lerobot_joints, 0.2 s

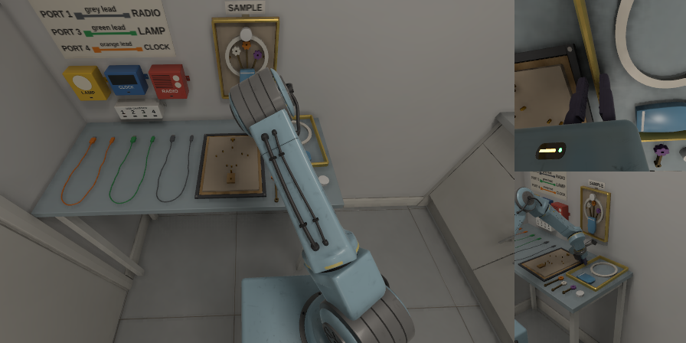R joints -30 54 -32 92 -117 -30 -28, 690 99 27, 37 1 -93, 4 -100 0, 18. Torso joints 489. Camera 16 181 670, 62 -3 -78, -5 -100 0
{"j1.pos": -29.9, "j2.pos": 54.2, "j3.pos": -32.4, "j4.pos": 91.8, "j5.pos": -117.0, "j6.pos": -29.9, "j7.pos": -28.5, "grip.pos": 25, "t1.pos": 489.4}

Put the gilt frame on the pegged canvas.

{"j1.pos": -29.5, "j2.pos": 54.5, "j3.pos": -31.8, "j4.pos": 91.9, "j5.pos": -116.6, "j6.pos": -29.2, "j7.pos": -29.4, "grip.pos": 25, "t1.pos": 489.4}
